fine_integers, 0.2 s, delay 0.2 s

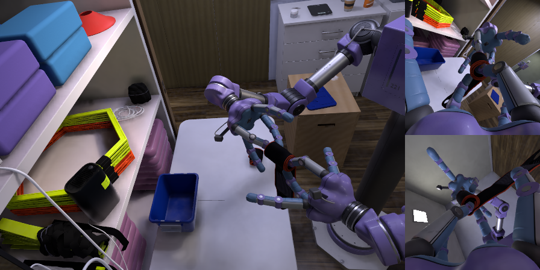R 687 -85 545, 0 98 -22, -98 -5 -20, 3, tips 0 -8 182, 116 0 177, 1 15 182, -115 0 177. L 707 -4 529, 1 -99 -14, -11 -14 98, 14, tips 0 21 179, 143 0 159, 0 -13 177, -142 0 161. Camera 1078 303 1140, -30 -66 -69, -83 54 -15
68665,-8508,54514,-14766,12000,9603,337,0,-802,18199,11573,11,17683,64,1495,18241,-11499,11,17687,70697,-392,52886,17139,-936,910,1412,0,2072,17879,14335,-17,15917,21,-1300,17698,-14188,-2,16133

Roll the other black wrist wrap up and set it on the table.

68663,-8494,54521,-14760,11994,9607,0,0,524,17467,11642,11,17675,-44,-518,17164,-11510,11,17678,72105,-497,53722,16451,-7220,5979,2446,0,2187,17901,14640,-18,15746,-20,-2231,17888,-14563,-2,15801
